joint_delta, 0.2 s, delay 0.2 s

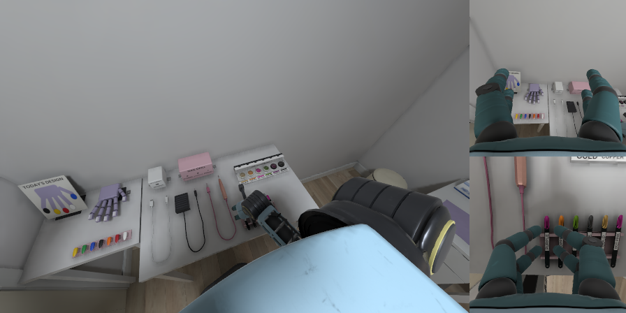R joints -33 4 -8 126 -8 -76 111, 315 -215 863, 31 -6 -95, -20 -98 0, 17, tips 19 -17 131, 19 17 131, -19 17 131, -19 -17 131. L joints 8 40 40 142 71 -88 104, 436 318 1331, 88 -31 -37, -28 -95 14, 112, tips 19 66 131, 19 -66 131, -19 -66 131, -19 66 131. Torso joints 840. Base. Head -33 50. Camera 115 -40 1536, 54 -35 -76, -54 -84 0

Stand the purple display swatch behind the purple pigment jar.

R471499489515483520511499t499500500i500500500m500501500r500501500 L500500500500500499501500 B500500500
